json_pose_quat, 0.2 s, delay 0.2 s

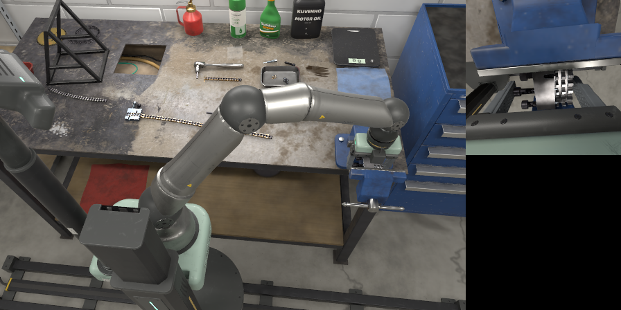R 226 -555 77, 0 0 -100, 0 -100 0, 89. Base. Camera -382 -278 977, 56 10 -82, 11 -99 -4
{"arm": {"position": [0.226, -0.555, 0.077], "rotation": [0.001, 1.000, -0.002, 0.002], "gripper": 0.089}, "base": [0.000, 0.000, 0.000]}

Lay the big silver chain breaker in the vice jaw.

{"arm": {"position": [0.225, -0.554, 0.076], "rotation": [0.001, 1.000, 0.001, 0.002], "gripper": 0.110}}
